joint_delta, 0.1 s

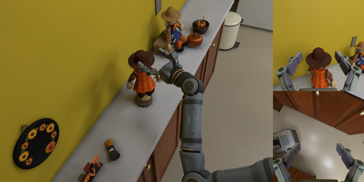R joints 45 14 73 36 -108 117, 634 -230 90, 18 39 -91, 93 -37 2, 106. L joints 17 54 115 -1 -55 50, 634 463 340, 91 41 -2, 41 -91 -2, 99. Torso joints 756. Camera -58 639 999, 63 -9 -77, -27 -96 -10

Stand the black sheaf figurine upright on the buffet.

R500499500499500500500 L497509506503495508500
